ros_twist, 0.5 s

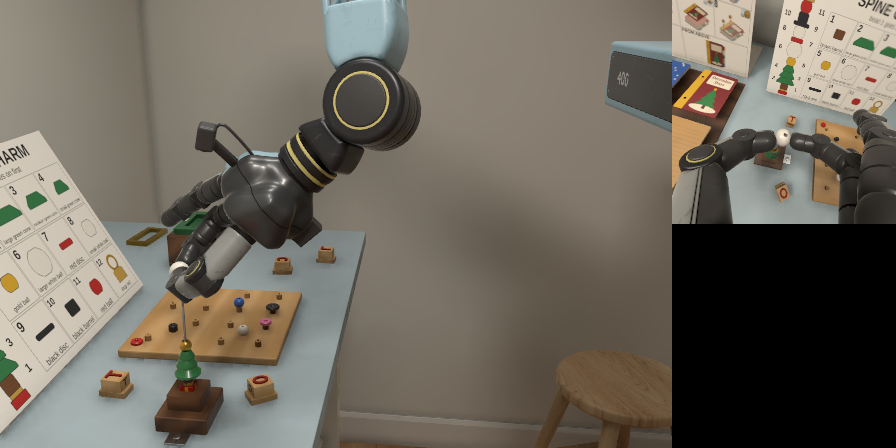R 682 101 980, 75 -4 -66, 9 -98 16, 15, tips 0 -21 158, 30 98 175, 0 17 160, -30 98 175. Base. Camera 482 778 1261, 4 -95 -31, -100 -4 0

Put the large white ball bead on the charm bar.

twist: {linear: {x: 0.000, y: 0.001, z: -0.021}, angular: {x: 0.00, y: 0.00, z: 0.00}}
gripper: {position: 0.001}
thumb: {thumb_x: 0.000, thumb_y: 0.000, thumb_z: 0.000}
index: {index_x: 0.000, index_y: 0.000, index_z: 0.000}
middle: {middle_x: 0.000, middle_y: 0.000, middle_z: 0.000}
ring: {ring_x: 0.000, ring_y: 0.000, ring_z: 0.000}
cmd_vel: {linear: {x: 0.000, y: 0.000}, angular: {z: 0.000}}
